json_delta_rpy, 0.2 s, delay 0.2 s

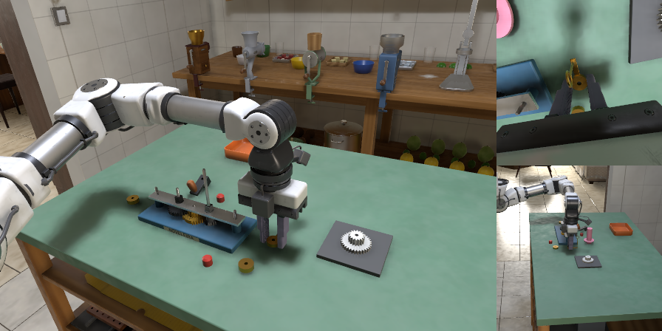R 547 -338 25, 0 1 -100, -17 -99 -1, 25. Base. Camera 51 -495 458, 82 33 -47, 34 -94 -6

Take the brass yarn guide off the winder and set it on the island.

{"arm": {"position": {"x": 0.3, "y": -0.6, "z": -0.5}, "grip": 0.40}}
